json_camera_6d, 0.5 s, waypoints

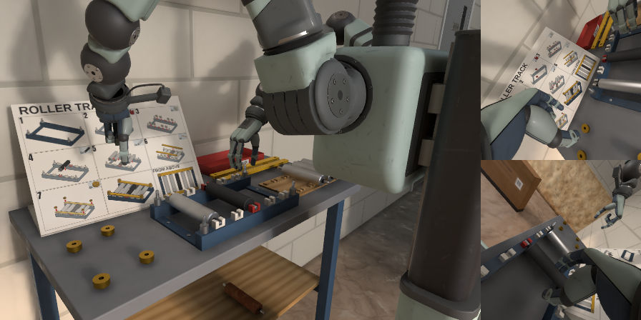R 14 9 852, -1 96 27, -71 18 -68, 41, tips 13 12 105, 20 65 106, 5 66 105, -8 34 55. L -226 -11 639, -1 95 30, 34 29 -90, 29, tips 13 -11 104, 12 -67 105, 5 -37 62, -8 -34 55. Base. Camera 375, 2 -96 -29
{"right": {"position": [0.014, 0.009, 0.852], "rotation": [0.701, 0.202, -0.684, -0.713, 0.185, -0.676], "gripper": 0.041, "thumb": [0.013, 0.012, 0.105], "index": [0.020, 0.065, 0.106], "middle": [0.005, 0.066, 0.105], "ring": [-0.008, 0.034, 0.055]}, "left": {"position": [-0.226, -0.011, 0.639], "rotation": [0.940, -0.089, 0.329, 0.340, 0.286, -0.896], "gripper": 0.029, "thumb": [0.013, -0.011, 0.104], "index": [0.012, -0.067, 0.105], "middle": [0.005, -0.037, 0.062], "ring": [-0.008, -0.034, 0.055]}, "base": [0.000, 0.000, 0.000]}

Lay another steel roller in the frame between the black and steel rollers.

{"right": {"position": [0.155, -0.028, 0.989], "rotation": [0.703, 0.211, -0.679, -0.711, 0.191, -0.676], "gripper": 0.041, "thumb": [0.013, 0.013, 0.105], "index": [0.020, 0.065, 0.106], "middle": [0.005, 0.066, 0.105], "ring": [-0.008, 0.034, 0.055]}, "left": {"position": [-0.225, -0.011, 0.639], "rotation": [0.940, -0.089, 0.329, 0.341, 0.286, -0.896], "gripper": 0.029, "thumb": [0.013, -0.010, 0.105], "index": [0.012, -0.067, 0.105], "middle": [0.005, -0.037, 0.061], "ring": [-0.008, -0.034, 0.054]}, "base": [0.000, 0.000, 0.000]}
